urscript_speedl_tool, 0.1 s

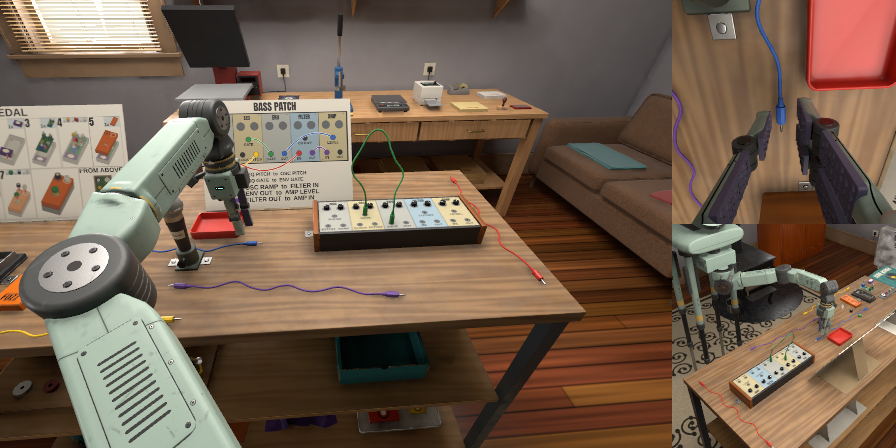R -224 424 584, 9 100 1, -2 -1 100, 23. Base. Head -4 36. Camera 1337, 0 59 81, 100 0 0

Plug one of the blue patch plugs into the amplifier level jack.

speedl(in_tool([0.008, -0.021, 0.100, 0.00, 0.00, -0.09]), a=5)
rq_move(206)
set_base([0.000, 0.000, 0.00])
set_head([0.00, 0.00])
